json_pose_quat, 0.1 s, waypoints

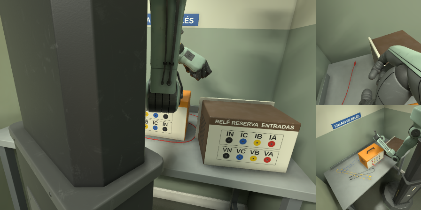R 561 188 1151, 67 18 -72, 9 -98 -17, 14, tips 22 33 128, 23 80 130, 8 52 89, -13 49 79. Base. Camera -218 -247 1271, 71 63 -31, 67 -74 4
{"arm": {"position": [0.561, 0.188, 1.151], "rotation": [0.094, -0.928, -0.009, -0.361], "gripper": 0.014, "thumb": [0.022, 0.033, 0.128], "index": [0.023, 0.080, 0.130], "middle": [0.008, 0.052, 0.089], "ring": [-0.013, 0.049, 0.079]}, "base": [0.000, 0.000, 0.000]}

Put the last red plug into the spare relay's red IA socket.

{"arm": {"position": [0.561, 0.188, 1.150], "rotation": [0.094, -0.929, -0.010, -0.358], "thumb": [0.022, 0.034, 0.128], "middle": [0.008, 0.053, 0.088]}, "base": [0.024, 0.000, 0.017]}
